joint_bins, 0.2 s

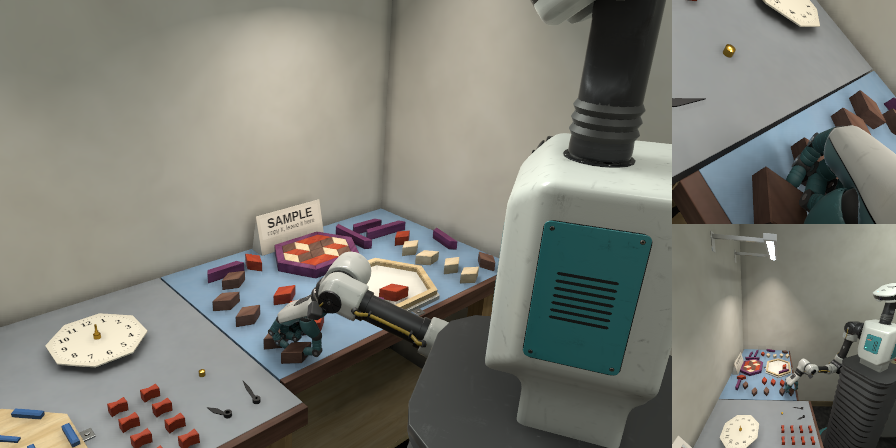R joints 3 5 104 2 -69 5, 460 -264 14, 0 0 -100, 100 -6 0, 21, tips 17 21 106, 17 69 107, 6 44 74, -10 40 65, -22 39 59. Torso joints 446. Base. Camera 30 646 730, 33 -86 -39, -93 -37 2

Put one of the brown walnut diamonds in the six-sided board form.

130 129 134 128 120 128 12 129 131 127 129 127 127 128 128 127 128 128 127 129 128 126 128 128 128 128
